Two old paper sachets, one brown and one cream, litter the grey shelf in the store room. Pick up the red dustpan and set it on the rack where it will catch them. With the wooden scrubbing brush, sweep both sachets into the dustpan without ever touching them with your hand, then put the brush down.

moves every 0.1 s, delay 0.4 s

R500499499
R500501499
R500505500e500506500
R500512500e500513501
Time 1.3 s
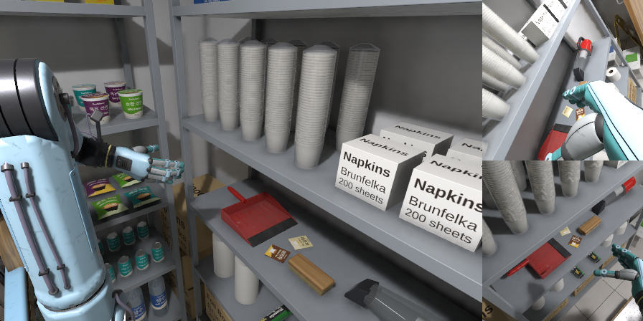C526 R449586430562524575572519434096t515488623i521606624m504606625r487607622l472604602e430524336

R500519500e501521501
R500526500e502525502
R500532500e502528504
R500533500e502529504
R500533500e503529504
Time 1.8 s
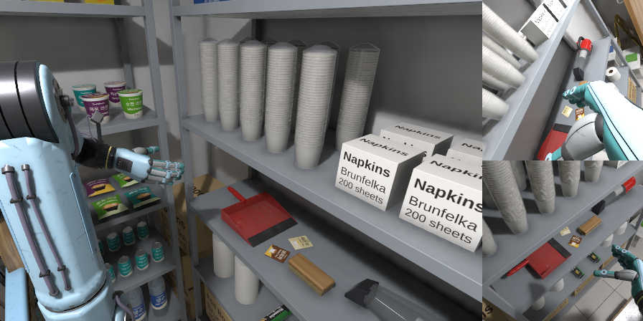C526 R449588430562524575572519434096t515488623i521606624m504606625r487607622l472604602e430526336

R500529499e503529502
R499528499e503529501
R499527499e503529501
R500528500e503529502
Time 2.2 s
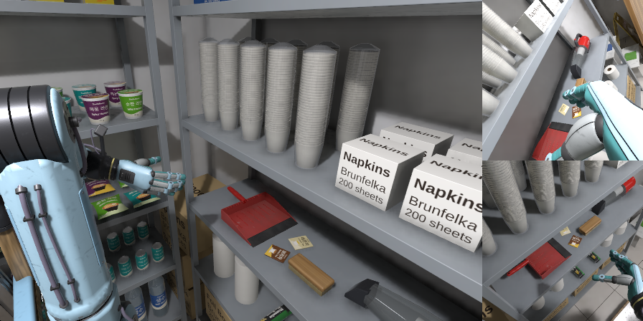C526 R449597430562524575572519434096t515488623i521606624m504606625r487607622l472604602e430534337

R500527500e503529501
R500527500e503529501
R499527499e504529501
R500529500e504529502
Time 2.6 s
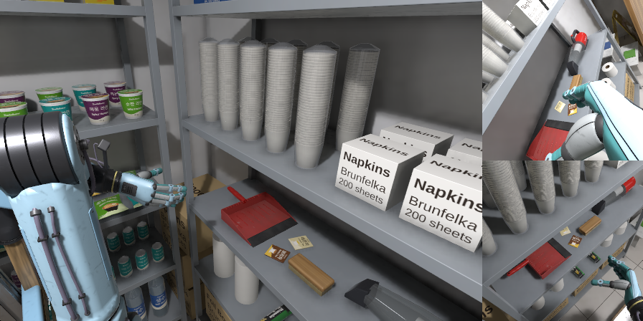C526 R449606430562524575572519434096t515488623i521606624m504606625r487607622l472604602e431543337

R501530501e504529503
R503529502e504529503
R504528502e504529503
R504527502e504529502
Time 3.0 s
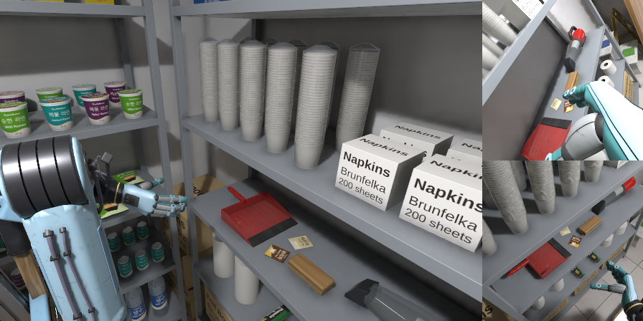C526 R450615430562524575572519434096t515488623i521606624m504606625r487607622l472604602e432552338

R503525502e504529501
R502521502e504529499
R501515502e503522498
R501508501e502513499
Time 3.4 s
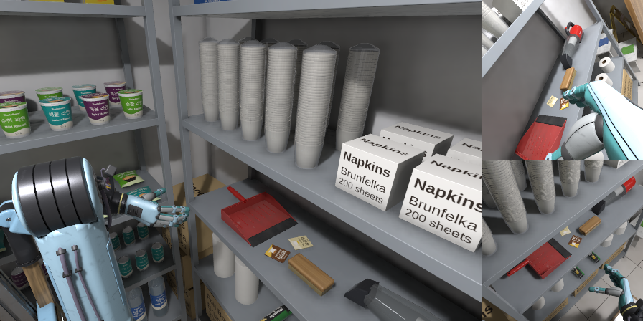C526 R450625431562524575572519434096t515488623i521606624m504606625r487607622l472604602e434561339

hold
hold
hold
R504503502504503506500
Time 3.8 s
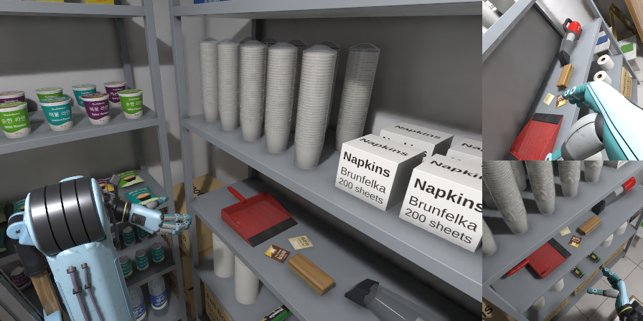C526 R451632432562524575572519434096t515488623i521606624m504606625r487607622l472604602e435570339

R509506504508506512500
R513507506512509516500
R514508507513510518500
R514507508514511518500
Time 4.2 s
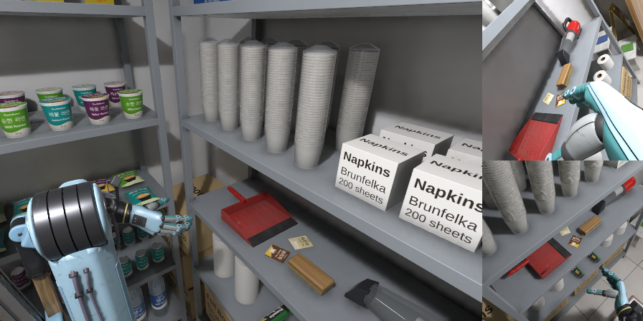C526 R452633432562524575572519434096t515488623i521606624m504606625r487607622l472604602e435571339

R513507508514511518500
R513506508515511518500
R512506508515511518500
R511506508515511518500
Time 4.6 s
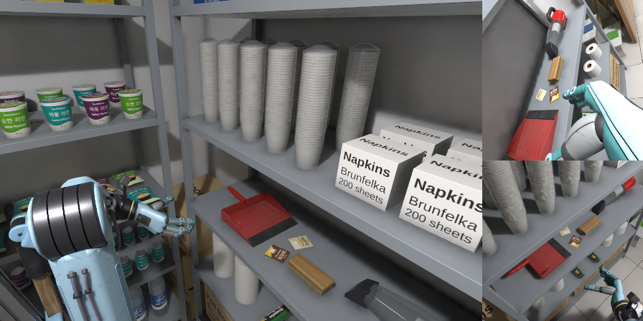C526 R455635433564526572563536431096t515488623i521606624m504606625r487607622l472604602e435571339

R511506508515511518500
R511506508515512518500
R510505508516512517500
R509505508516512517500
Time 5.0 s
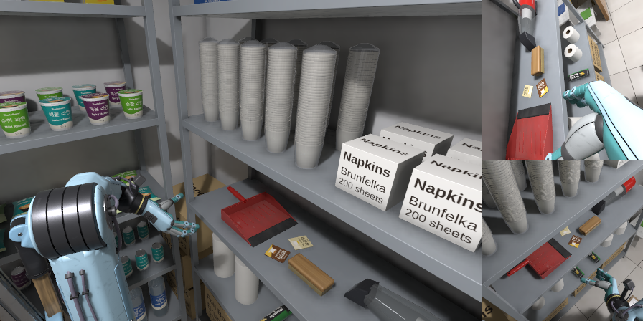C526 R459637436567528568546557432096t515488623i521606624m504606625r487607622l472604602e436571338

R509506508515512517500
R508506508515512517500
R508506509515512517500
R507507509515513517500
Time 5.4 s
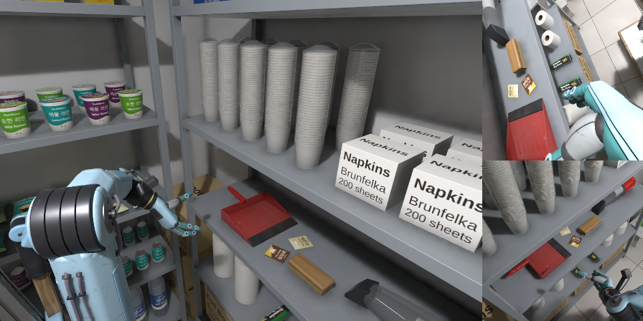C526 R463639438570530564524575438096t515488623i521606624m504606625r487607622l472604602e436571338

R506507509515513517500
R506507508515513517500
R505507508515513517500
R505508508515513517500
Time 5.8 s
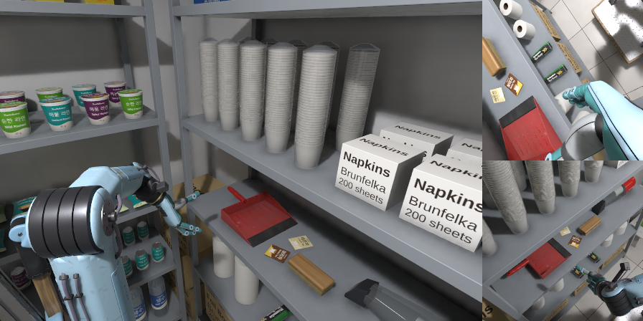C526 R466642441573533560501587450096t515488623i521606624m504606625r487607622l472604602e437571338

R504509509515513517500
R504509509514513517500
R503509509514513517500
R503509509514513517500
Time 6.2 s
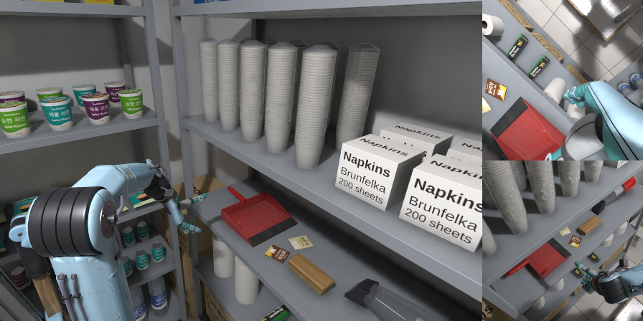C526 R468644444575537555479592466096t515488623i521606624m504606625r487607622l472604602e437571337

R502509509514513516500
R502510509514514516500
R502510509514514517500
R502510509514515517500
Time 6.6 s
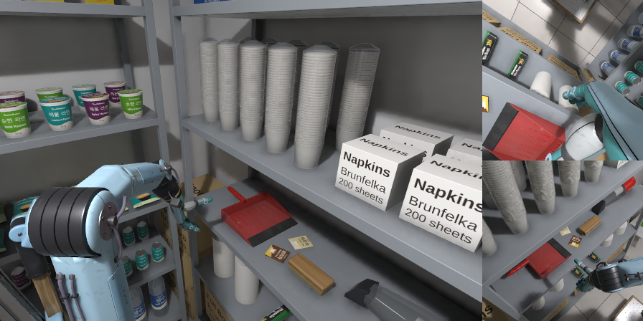C526 R470648446575543550458590486096t515488623i521606624m504606625r487607622l472604602e438571338

R502509509514515517500
R502509509514515516500
R502508509513515516500
R503508509513515516500
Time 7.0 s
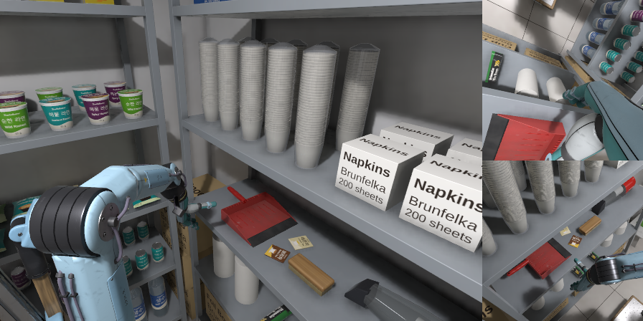C526 R470651449574549546442581506096t515488623i521606624m504606625r487607622l472604602e438571338

R502508510513516515500
R503508510513516515500
R503507510513517515500t500502501i500499501m500498500r500498500l500499501
R504507510513517515500t500505501i500495501m500495500r500495500l500496502
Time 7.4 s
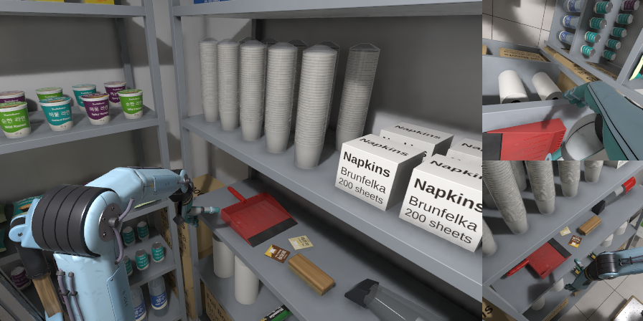C526 R471655452572556541431567528096t515488623i521606624m504606625r487607622l472604602e439571339

R505506510513517515500t500508501i500492501m500492500r500492500l500494503
R506506510512517514500t500510501i500490501m500490500r500490500l500493504
R506505510512518514500t500510500i500490500m500489500r500489500
R506504510512518513500t500511500i500490500m500489500r500489500l501495502
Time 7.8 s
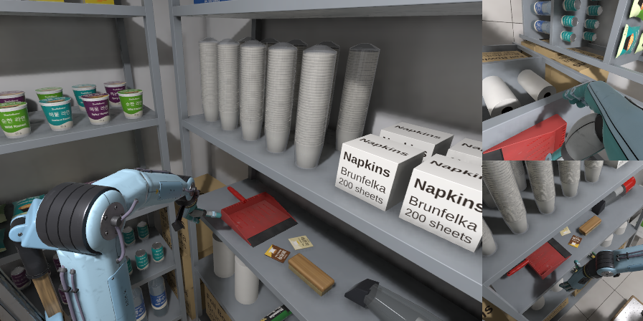C526 R472657455568563537428550549096t515488623i521605624m504606625r487606622l472604602e439571340

R507504510512519513500t500511500i500490500m500489500r500489500l501494502
R508504511512519513500t500511500i500490500m500489500r500489500l500492502
R508503511512519514500t500511500i500489500m500489500r500489500l500491502
R508502511512519513500t500510500i500489500m500489500r500489500l500490501
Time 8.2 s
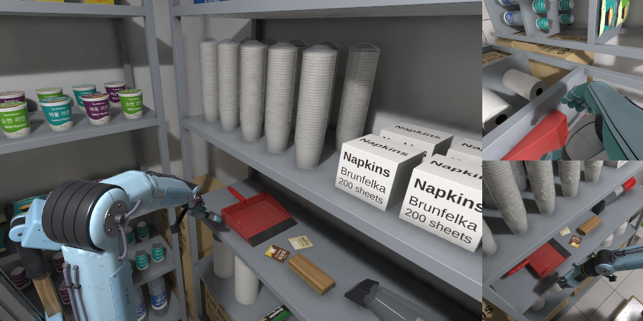C526 R474660459565569533433530567080t515500625i521594626m504595625r488595622l472597606e440571342

R508502511511519513500t500509500i500489500m500489500r500489500l500489500
R509502512511519513500t500509500i500495500m500495500r500495500l500489500
R509502512511520513500t500503500i500495500m500495500r500495500l500494500
R509501512511520513500t500503500m500497500l500496500
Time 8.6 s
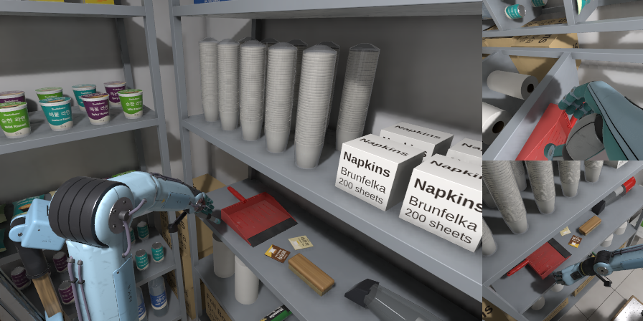C526 R476662462561574529445512583053t515513625i521581626m504581625r488581622l472587609e441571345

R509500512510520512500t500502499i500497499m500498499l500496500
R509500512510520512500t501511497i500493498m500497499
R508500513510520512500t500502500i500499500m500499500
R509500513510520513500t500504499i500498500m500499500
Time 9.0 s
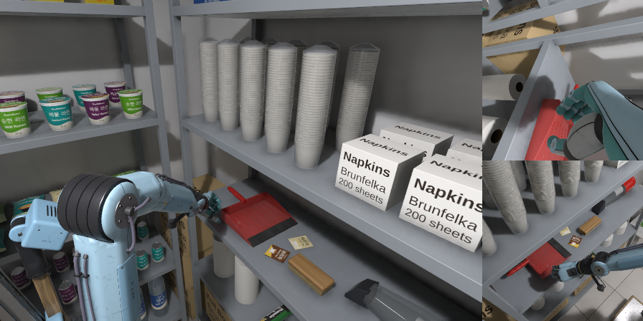C526 R478663466555579527463494593033t515523625i521571626m504571625r488571622l472575609e442571349

R508500513510520513500t500509498i500496499m500497499
R507500513510521513500t500497501i500502501m500500501
R506500513510521512500m500501501
R506501513510521512500
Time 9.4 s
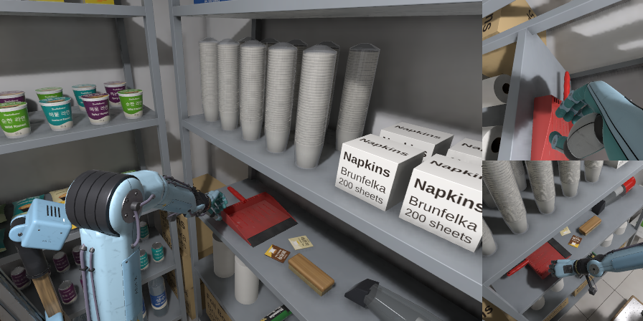C526 R481663470549584524486480597022t516529623i521565624m504568625r488569622l472571609e443572353

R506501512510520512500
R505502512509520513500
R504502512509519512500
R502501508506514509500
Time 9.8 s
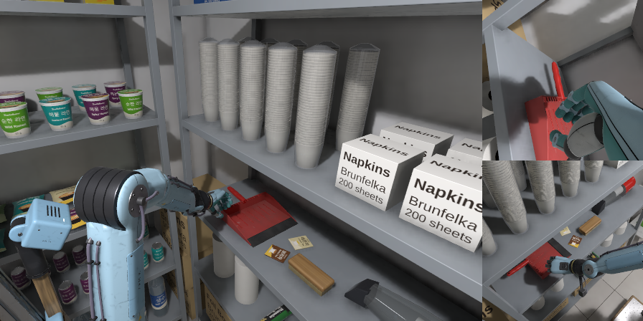C526 R483664474542588523512469594024t515528624i521567626m504567625r488569622l472571609e443573358

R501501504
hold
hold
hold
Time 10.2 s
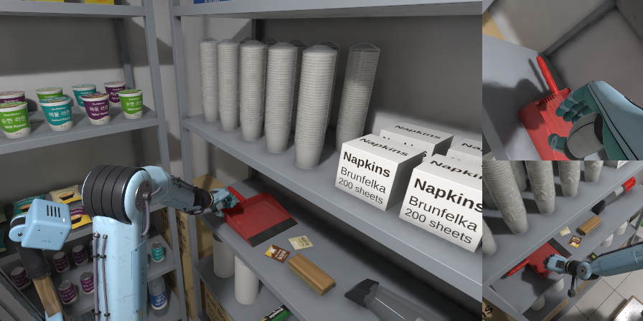C526 R485665478535591524536464586028t515525624i521568626m504568626r488569622l472571609e444574363

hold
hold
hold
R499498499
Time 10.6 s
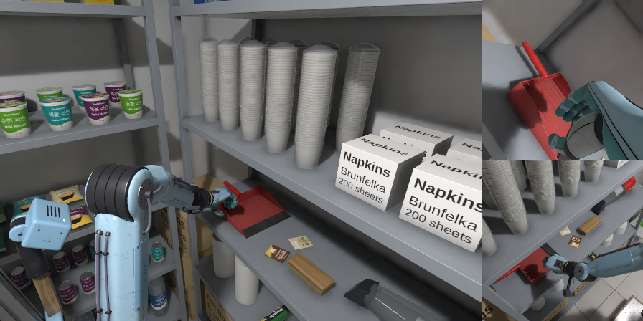C526 R485665479533591524544463582028t515525624i521568626m504568626r488569622l472571609e444574365

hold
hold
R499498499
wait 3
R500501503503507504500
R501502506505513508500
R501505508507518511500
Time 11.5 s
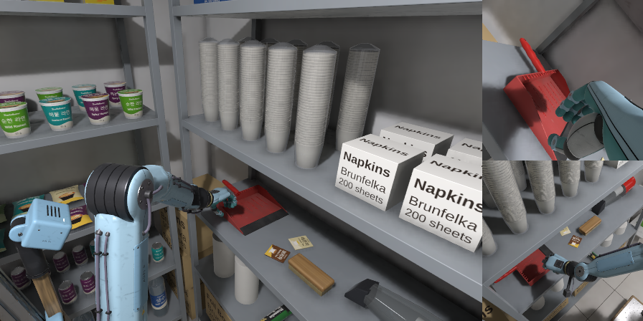C526 R485665479533591524544463582028t515525624i521568626m504568626r488569622l472571609e444574365

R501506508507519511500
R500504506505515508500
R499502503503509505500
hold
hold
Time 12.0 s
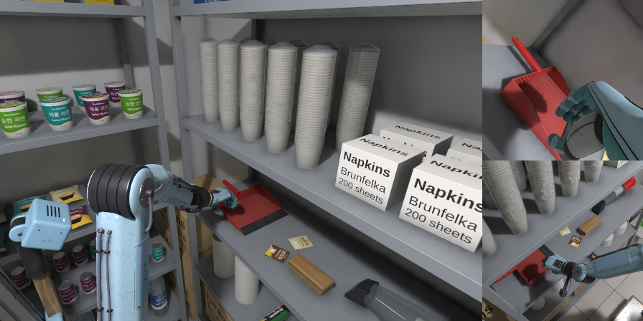C526 R486666481529592524554463575028t515525624i521568626m504568626r488569622l472571609e444575367

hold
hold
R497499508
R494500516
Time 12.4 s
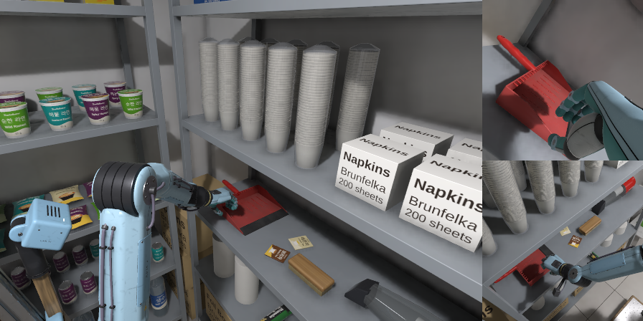C526 R486667482526593525566464566028t515525624i521568626m504568626r488569622l472571609e444576370

R490501527
R488502532
R487505536
R488509535
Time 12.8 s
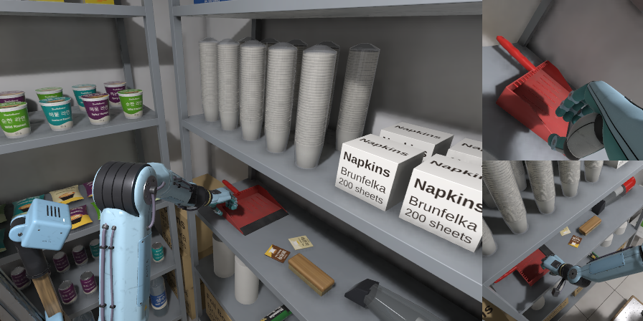C526 R485667483525593525567464565028t515525624i521568626m504568626r488569622l472571609e444576371

R491518527
R496526518t500502500i500496500m500498500r500498500l500498500
R500528509t500504499i500496499m500499499r500496500l500496500
R502525504t501512497i500493498m500497499
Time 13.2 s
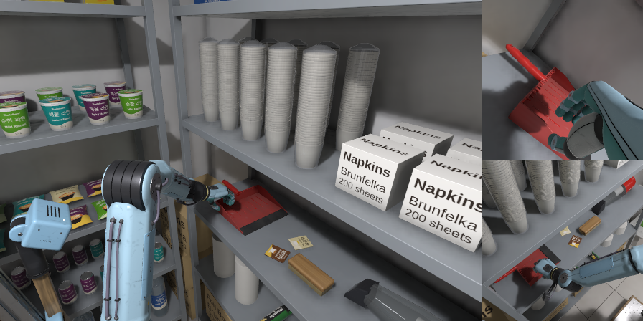C526 R482668493525593525567464565028t515525624i521568626m504568626r488569622l472571609e444579378

R501517501t500502500i500499500m500497500
Rt500505499i500496499m500498500
Rt500510497i500493498m500497499
Rt499499501i500500501m500498500r500498500l500498500
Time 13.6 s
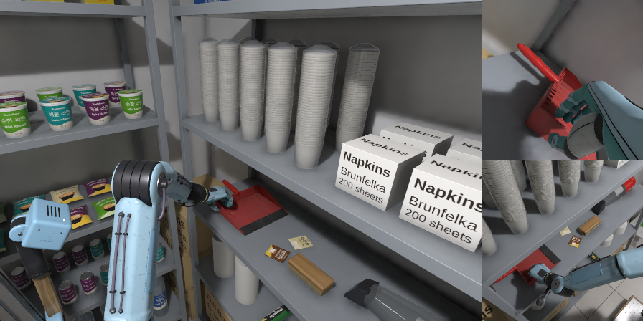C526 R481676500525593525567464565023t515528624i521564625m504567625r488566622l472568609e444583387

Rt499499502i500499502m500496501r500495500l500495500
Rt499492502i500499501m500497501r500495500l500495500
Ri500494500m500495500r500495500l500495500
Ri500493500m500495500r500495500l500495500
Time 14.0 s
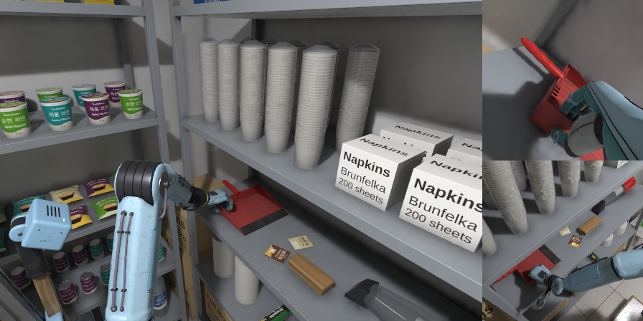C526 R481679500525593525567464565009t516537622i521558624m504563624r488565622l472567609e445584390

Rm500495500r500495500l500495500
Ri500495499m500495500r500495500l501494500
Ri500498499m500495500r500495500l501495500
Rt501504499i500496498m500499499r500494500l500494500
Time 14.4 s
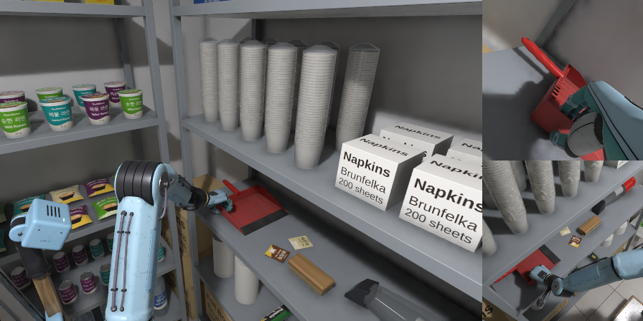C526 R481679500525593525567464565013t515530624i521557626m504559625r488559622l472561609e445584390

Rt502516496i499491497m500498498r500494500l500495500
Rt503528490i498484494m500495497l500496500
Rt504533484i498481491m500492496
Rt504530485i499479489
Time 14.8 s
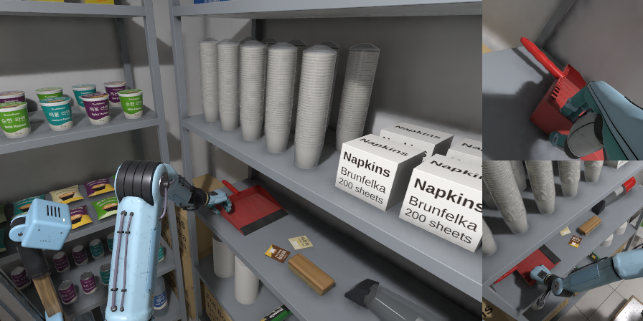C526 R481679500525593525567464565008t515529624i521552625m504553626r488553622l473554609e445584390

Rt504531485i499477488m501493497r500498499l501497499
Rr501493497
Ri498477489
hold
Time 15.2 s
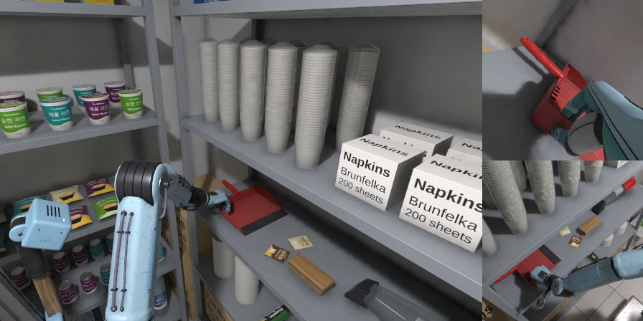C526 R481680500525594525567465566000t516537623i520550625m504550623r487548622l472550610e445584390

hold
hold
R500491500t503532484m500496497r501497498
R500483500
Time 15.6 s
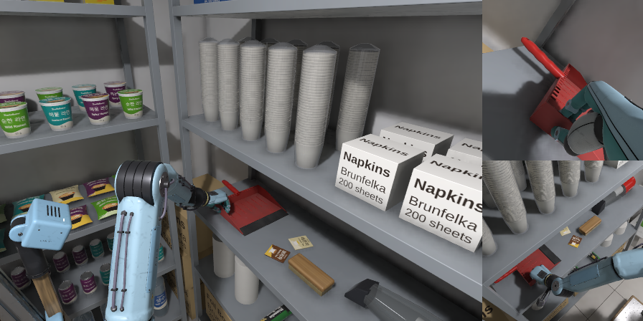C526 R481679500525594525567465566000t516537623i521550625m505548623r487546622l472548609e445584390

R500471500
R499464499
R499460498
R499459499501500498500
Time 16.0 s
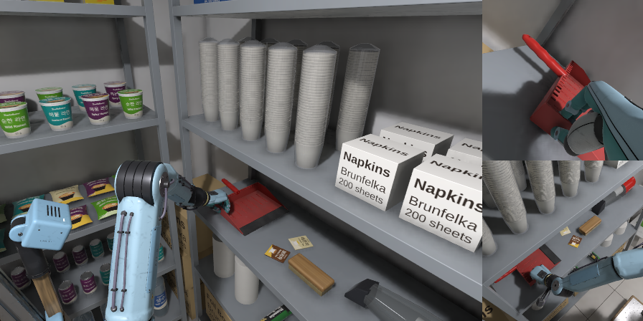C526 R481679500525594524567465566000t516536623i521549625m505548623r487546621l473548609e445584390

R499463499
R499469499
R499479499
R500488499
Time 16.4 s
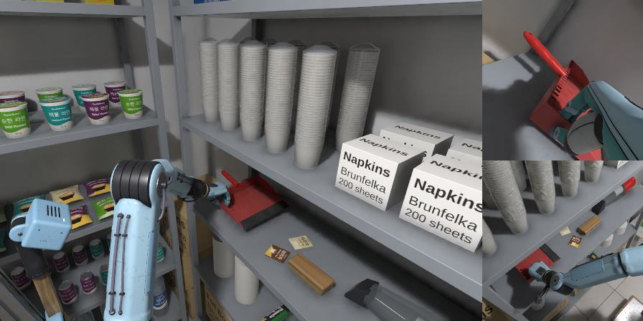C526 R481669500525594525567465566000t516536623i521549625m505548623r487546621l473548609e445582385

hold
hold
hold
Rt501532484i497477488m500496498l500501500
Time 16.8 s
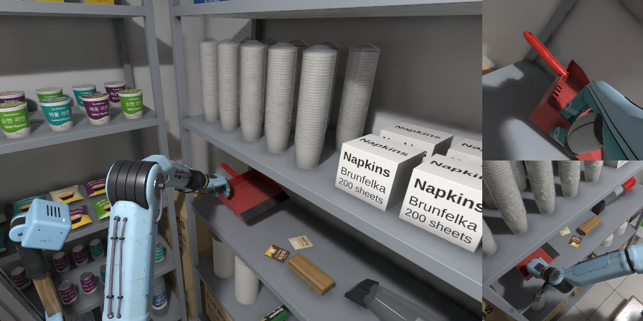C526 R481660500525593525567464565000t516536623i521549625m505548623r487546621l473548609e445580381

R499498498
R500503490499499499500
R502508480498497499500
R504514468497495500500
R506519460496494500500
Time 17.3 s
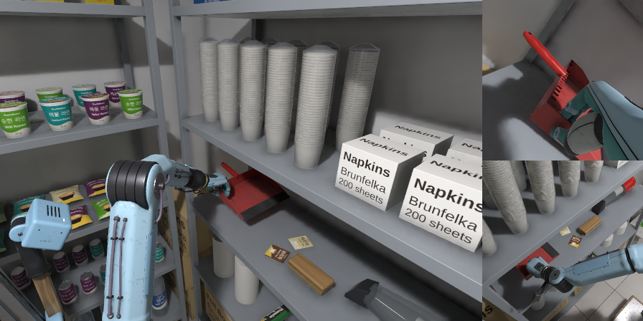C526 R481659500525593525567464565000t516536623i521549625m505548623r487546621l473548609e445580381

R506522455496493500500
R506524454496494500500
R505527457
R504530462
